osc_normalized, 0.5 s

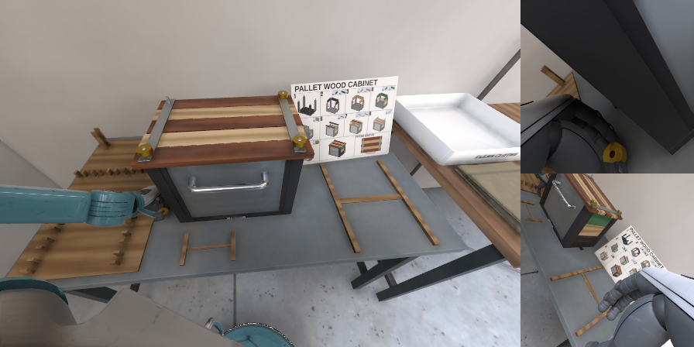R 398 -439 344, 0 -1 -100, 65 76 -1, 39, tips 15 20 124, 24 74 125, 6 74 126. L 362 431 15, 0 0 -100, -91 -42 0, 22, tips 15 -27 124, 24 -63 126, 6 -65 125. Base. Head 20 49. Camera 171 27 561, 62 23 -75, 35 -94 0

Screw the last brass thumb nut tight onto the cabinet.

[0.000, 0.000, 0.000, 0.000, 0.000, 0.000, 0.20, 0.000, 0.000, 0.000, 0.000, 0.000, 0.000, 0.000, 0.000, 0.000, -0.043, 0.230, 0.543, 0.010, 0.003, -0.035, 0.86, 0.002, -0.021, -0.005, -0.002, 0.012, -0.004, 0.001, 0.007, -0.005, 0.000, 0.000, 0.000, 0.000, 0.000]
